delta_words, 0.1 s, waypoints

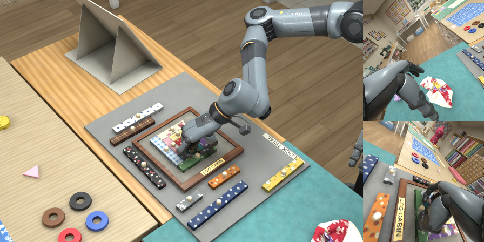R 37 1078 954, -6 100 -1, -98 -6 -21, 11, tips 17 26 107, 26 65 109, 6 43 71, -13 40 63. L 403 826 753, 0 100 0, 58 0 81, 96, tips 17 13 122, 29 -106 123, 6 -107 125, -18 -107 121. Camera 1114, 0 70 71, 100 0 0

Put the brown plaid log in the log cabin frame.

R up 15 tipnear 1 tipleft 1 open 1t500500500i500500500m500500503r500500503 L right 0
